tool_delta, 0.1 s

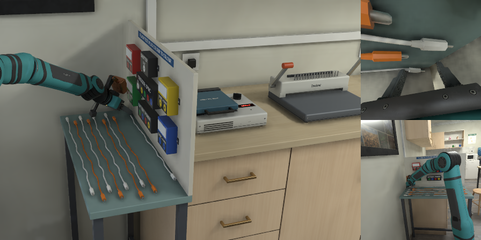R -226 779 1884, 49 64 59, -76 0 64, 70. Base. Camera 797, 1 40 92, 100 -3 0

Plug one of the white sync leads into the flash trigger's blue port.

R506505493500500500500 B500500500
